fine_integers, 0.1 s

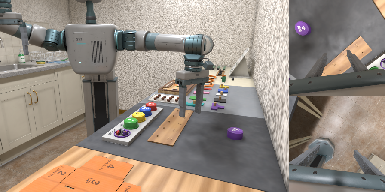R 441 -279 316, 0 0 -100, 0 -100 0, 128. L 620 502 95, 0 -1 -100, 53 -84 1, 73. Base. Camera 1416 322 387, -96 0 -27, 0 100 0
44072,-27873,31615,-31403,1,18,12800,62033,50217,9523,30112,8728,-28,7292,0,0,0

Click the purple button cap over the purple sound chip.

44131,-27889,31558,-31402,2,48,12800,63238,57575,8985,29262,11475,0,7292,-4,-5,-1
